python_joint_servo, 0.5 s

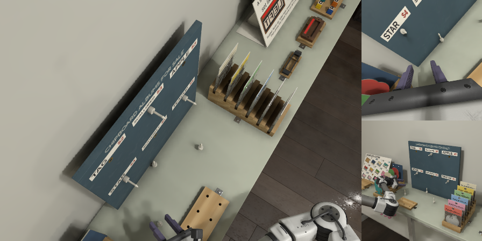R joints 42 62 -97 113 -3 -82 -72, 841 128 134, 91 -10 -41, -28 -86 -42, 44. Torso joints 685. Base. Camera 736 147 1162, 26 -27 -93, -73 -68 0
arm.servo_j([0.727, 1.075, -1.693, 1.978, -0.058, -1.423, -1.259])
arm.gripper.move(0.044)
torso.move(0.685)
base.move(0.000, 0.000, 0.000)

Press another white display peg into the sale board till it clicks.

arm.servo_j([0.796, 1.294, -1.855, 2.032, 0.219, -1.206, -1.657])
arm.gripper.move(0.041)
